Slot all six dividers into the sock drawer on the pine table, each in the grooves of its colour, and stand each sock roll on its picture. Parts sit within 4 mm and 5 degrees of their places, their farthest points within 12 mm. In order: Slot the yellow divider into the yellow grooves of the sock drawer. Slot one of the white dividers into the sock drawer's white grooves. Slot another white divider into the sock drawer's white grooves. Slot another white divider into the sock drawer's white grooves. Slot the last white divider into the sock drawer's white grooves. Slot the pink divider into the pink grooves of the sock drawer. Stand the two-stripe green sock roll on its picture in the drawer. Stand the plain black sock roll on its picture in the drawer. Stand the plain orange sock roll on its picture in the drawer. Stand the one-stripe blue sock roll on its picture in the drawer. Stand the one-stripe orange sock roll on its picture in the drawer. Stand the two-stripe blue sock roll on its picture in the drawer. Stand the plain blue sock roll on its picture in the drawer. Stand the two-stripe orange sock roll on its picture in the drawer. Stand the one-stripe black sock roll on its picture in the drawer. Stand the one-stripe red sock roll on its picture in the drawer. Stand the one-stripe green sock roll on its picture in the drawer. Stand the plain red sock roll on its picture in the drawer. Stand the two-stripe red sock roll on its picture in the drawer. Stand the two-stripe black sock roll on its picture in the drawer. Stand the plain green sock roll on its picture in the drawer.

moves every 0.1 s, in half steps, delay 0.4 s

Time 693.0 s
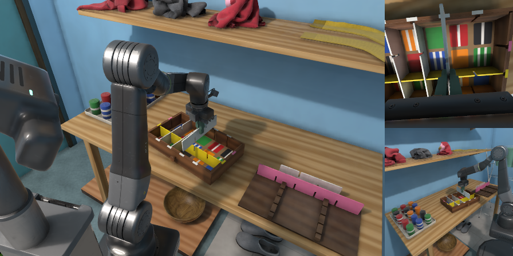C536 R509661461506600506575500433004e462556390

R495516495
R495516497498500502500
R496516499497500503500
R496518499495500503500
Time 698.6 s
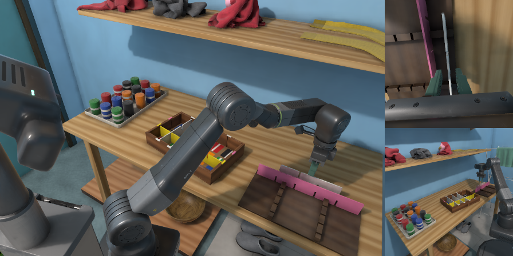C536 R611669413500600500552500585027e522584391

R496518499
hold
hold
R498498500500500500474
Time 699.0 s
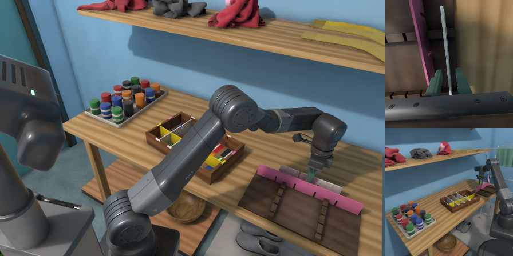C536 R611679413500600500552500585027e525587392

hold
hold
hold
hold
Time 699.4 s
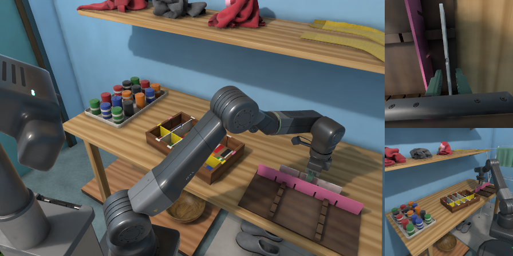C536 R611680413500600500552500585027e525587392

hold
hold
hold
R496486499
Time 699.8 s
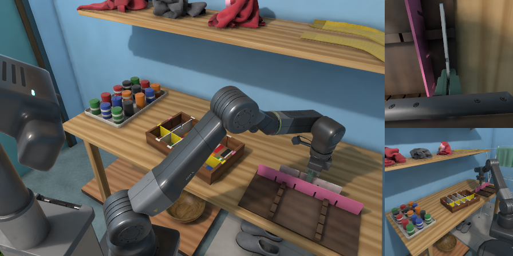C536 R611680413500600500552500585004e525587392

R496468499
R498442500
R494426501
R472424508500504500500
R447434519500512500500
R422454529500528500500
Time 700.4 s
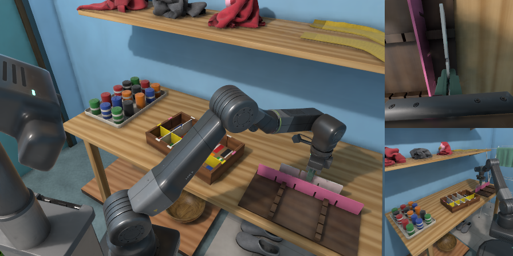C536 R611676413500600500552500585004e523585392

R408472536502544498500
R403486539502556498500
R401492537504562499500
R403498537504564501500
